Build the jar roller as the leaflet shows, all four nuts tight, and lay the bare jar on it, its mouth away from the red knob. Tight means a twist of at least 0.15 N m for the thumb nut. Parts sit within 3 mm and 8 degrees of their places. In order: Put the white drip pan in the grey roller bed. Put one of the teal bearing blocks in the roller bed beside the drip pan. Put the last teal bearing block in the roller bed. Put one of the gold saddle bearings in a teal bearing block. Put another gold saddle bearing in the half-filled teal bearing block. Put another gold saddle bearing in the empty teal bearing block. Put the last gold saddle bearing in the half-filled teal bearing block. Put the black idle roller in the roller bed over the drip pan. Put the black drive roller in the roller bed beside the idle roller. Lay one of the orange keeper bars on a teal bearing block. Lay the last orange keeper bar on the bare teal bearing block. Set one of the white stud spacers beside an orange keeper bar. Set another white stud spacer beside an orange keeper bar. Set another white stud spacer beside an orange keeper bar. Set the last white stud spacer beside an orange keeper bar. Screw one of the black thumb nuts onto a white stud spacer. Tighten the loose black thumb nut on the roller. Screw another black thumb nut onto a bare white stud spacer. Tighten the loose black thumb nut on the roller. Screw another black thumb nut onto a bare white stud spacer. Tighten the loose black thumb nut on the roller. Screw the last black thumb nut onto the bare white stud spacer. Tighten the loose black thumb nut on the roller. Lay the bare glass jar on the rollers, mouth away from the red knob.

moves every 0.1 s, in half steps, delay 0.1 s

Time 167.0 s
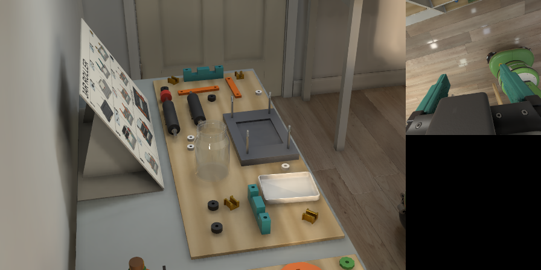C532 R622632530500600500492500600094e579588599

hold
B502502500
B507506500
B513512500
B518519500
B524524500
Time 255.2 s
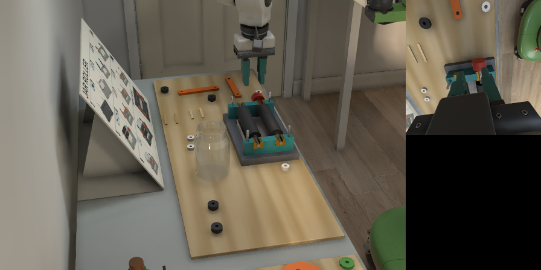C532 R530674587500600500598500519031e566606661

R469528607
R469528607502498500500
R472534601e551526522
R474538589500498500497
R483540558
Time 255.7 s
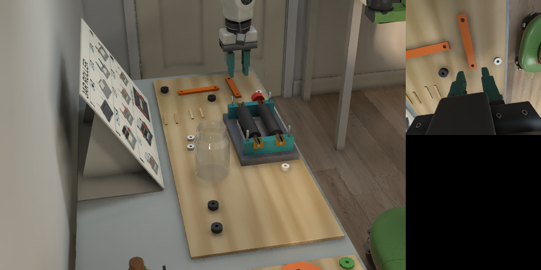C532 R522682615500600500598500521031e583612669

R492540525
R497526504
R500510500
hold
hold
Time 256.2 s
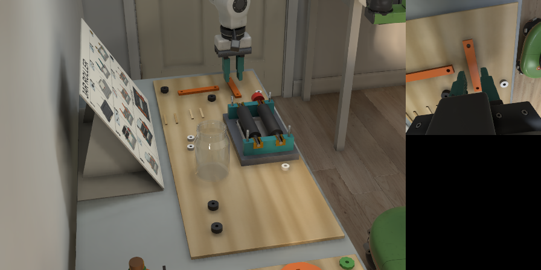C532 R520690622500600500598500521028e585617670

hold
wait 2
R500512500
R500526500
R500532498
R500528500
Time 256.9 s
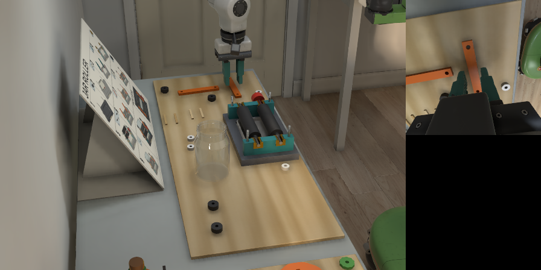C532 R520693622500600500598500521028e585618670

R502516500
hold
hold
R500500500500500500482
hold
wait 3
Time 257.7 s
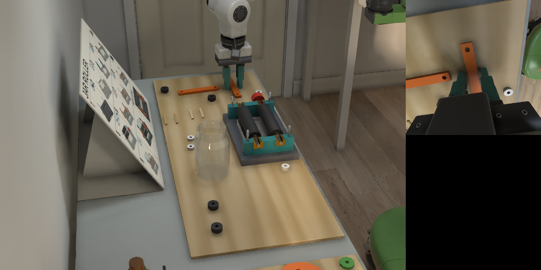C532 R520696622500600500598500521028e585620670

hold
hold
hold
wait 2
R500478500500492500500
R500458498500482500500
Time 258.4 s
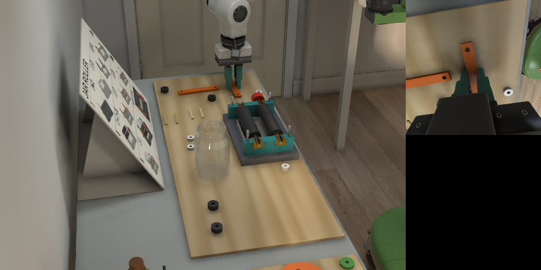C532 R520696622500600500598500522017e585620670

R503446482500464500500
R508448465500448500500
R511454443500438500500
R515464429500434500500
R517468420500432500500
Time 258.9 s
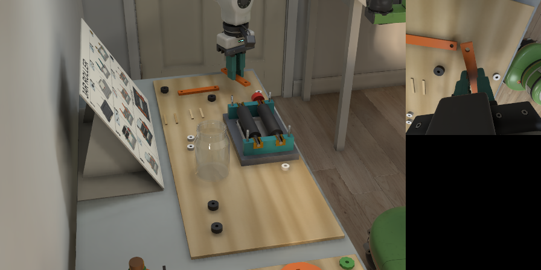C532 R521684614500600500581500559017e582613669

R517468420500432500500
R517468420500434500500
R517470420500434500500
R517470420500434498500
R516468422500434498500
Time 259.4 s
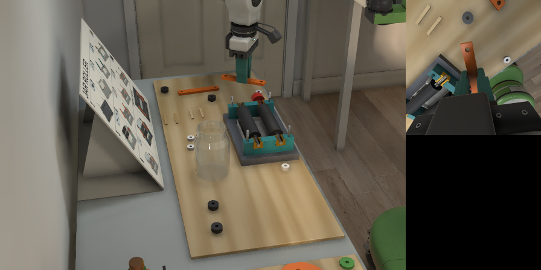C532 R526676593500600501532500595017e570608663

R516470424498436500500
R513476431498442500500
R510494451500460500500
R506508475500480500500
R504510490500492500500
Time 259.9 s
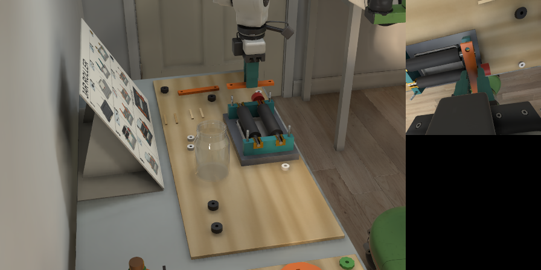C532 R529671576500600501485499599017e556605654

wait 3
R500500500
hold
hold
R498500502
hold
R500500500
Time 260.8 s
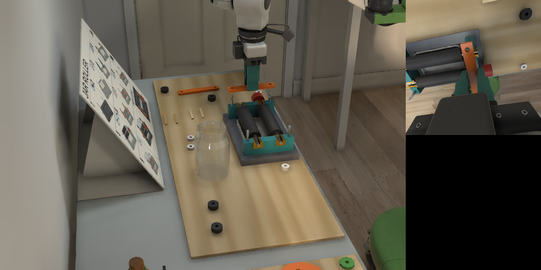C532 R529672575500600500483500599017e555606653

hold
hold
R500510500
R502522500
R502524500
R500520500
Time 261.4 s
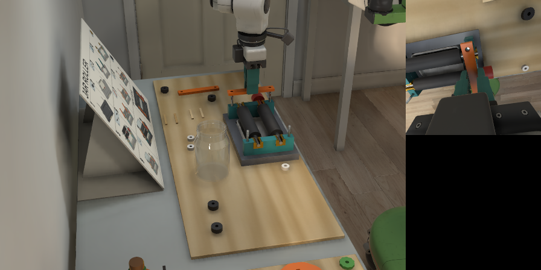C532 R529675575500600501483500599017e555607653

R500524500
R500530500
R500530500
R500526500
R500516500500498502500e500518500
